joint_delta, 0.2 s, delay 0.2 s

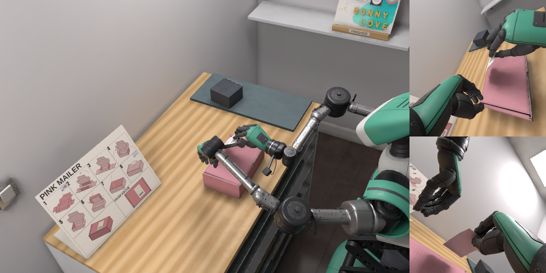R joints 112 2 -99 87 2 -91 91, 654 103 1049, 85 -17 -50, 51 4 86, 0, tips 16 41 124, 22 52 126, 5 52 124, -12 47 121, -28 50 110. L joints 115 41 -81 57 108 -76 -31, 680 239 1025, 2 -2 -100, -66 75 -2, 4, tips 15 -37 125, 21 -56 125, 4 -57 125, -13 -57 122, -27 -59 109. Torso joints 156. Base. Camera 81 1121 2173, 42 -59 -69, -85 -51 -8

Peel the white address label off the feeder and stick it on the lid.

R468519478517461515531500t501510497i498493497m500496498r500500499 L499499500503499502504501t501500500i500500500m500500500r500500500l500499500 B500500500
